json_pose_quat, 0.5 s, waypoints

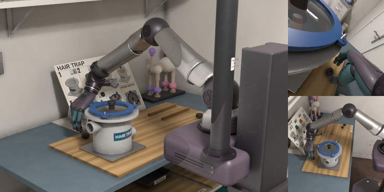R 640 107 64, 0 0 -100, -18 98 0, 42, tips 15 18 125, 23 75 125, 6 75 126, -9 40 66, -21 39 59. Base. Camera -712 1014 685, 71 -64 -29, -67 -74 0
{"arm": {"position": [0.640, 0.107, 0.064], "rotation": [0.000, 0.089, -0.996, -0.002], "gripper": 0.042, "thumb": [0.015, 0.018, 0.125], "index": [0.023, 0.075, 0.125], "middle": [0.006, 0.075, 0.126], "ring": [-0.009, 0.040, 0.066], "little": [-0.021, 0.039, 0.059]}, "base": [0.000, 0.000, 0.000]}

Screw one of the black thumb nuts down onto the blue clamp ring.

{"arm": {"position": [0.641, 0.106, 0.032], "rotation": [0.001, 0.088, -0.996, -0.001], "little": [-0.021, 0.039, 0.060]}}
